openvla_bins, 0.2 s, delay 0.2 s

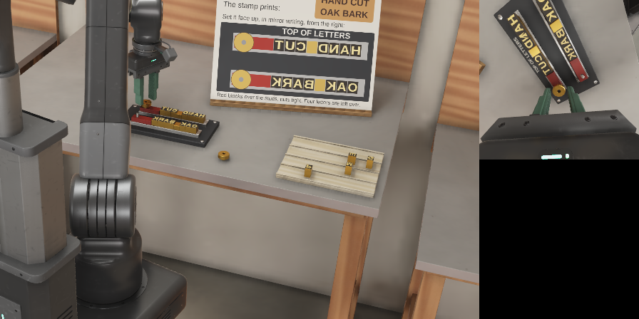R -229 -153 1953, -8 85 52, -66 35 -67, 33. Camera 1800, 7 -85 -52

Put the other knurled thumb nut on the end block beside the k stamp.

135 130 121 131 93 107 83
